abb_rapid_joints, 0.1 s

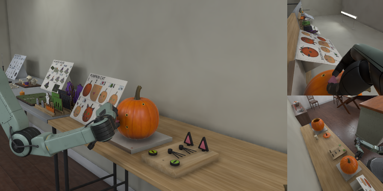R joints 21 24 87 -85 105 70, 612 67 871, 46 76 -46, -47 65 60, 8, tips 20 38 148, 21 77 150, 8 54 76, -14 51 68. Torso joints 473. Base. Camera 661 -1173 1244, 6 98 -20, 100 -6 1
MoveAbsJ [20.7,24.0,86.7,-84.9,104.9,70.3], vmax, fine, tool0;
g_MoveTo 8.3;
Set_thumb [20.5,38.2,148.4];
Set_index [20.6,77.4,149.8];
Set_middle [8.4,53.7,75.8];
Set_ring [-13.8,51.4,67.6];
Set_torso [473.2];
Set_base [0.0,0.0,0.0];

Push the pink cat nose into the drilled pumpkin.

MoveAbsJ [20.1,24.5,86.1,-85.3,104.4,69.9], vmax, fine, tool0;
g_MoveTo 0.0;
Set_thumb [21.6,47.1,146.2];
Set_index [21.8,68.3,147.6];
Set_middle [8.4,52.9,76.1];
Set_ring [-13.7,50.7,67.7];
Set_base [-0.2,0.0,0.0];
